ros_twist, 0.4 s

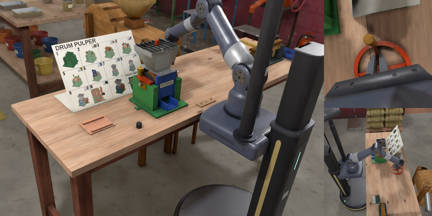R 611 -10 17, -6 42 -91, 99 14 0, 10. Base. Camera -574 1117 775, 61 -60 -51, -68 -74 6

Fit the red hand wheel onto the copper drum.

twist: {linear: {x: -0.010, y: -0.003, z: 0.088}, angular: {x: 0.03, y: 0.08, z: -0.14}}
gripper: {position: 0.000}
cmd_vel: {linear: {x: 0.000, y: 0.000}, angular: {z: 0.000}}
